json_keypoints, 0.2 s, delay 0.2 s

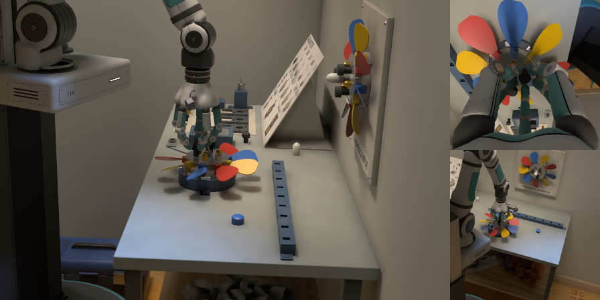R 432 80 105, 0 0 -100, -81 58 0, 29, tips 0 -23 146, 21 -7 146, 13 18 146, -13 18 146, -21 -7 147. Camera 1183 -1358 614, -40 86 -31, 90 43 3
{"arm": {"points": [432.4, 79.9, 224.5, 452.3, 65.4, 104.6, 412.5, 93.8, 104.5], "thumb": [0.0, -22.5, 146.3], "index": [21.2, -6.6, 146.4], "middle": [13.0, 18.3, 146.2], "ring": [-12.9, 18.3, 146.2], "little": [-21.3, -6.9, 146.6]}}

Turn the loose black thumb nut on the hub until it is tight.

{"arm": {"points": [432.8, 79.0, 219.4, 457.6, 79.8, 99.5, 408.5, 79.0, 99.4], "thumb": [0.0, -22.4, 146.3], "index": [21.4, -6.5, 146.4], "middle": [13.0, 18.1, 146.2], "ring": [-12.8, 18.2, 146.3], "little": [-21.2, -6.8, 146.7]}}
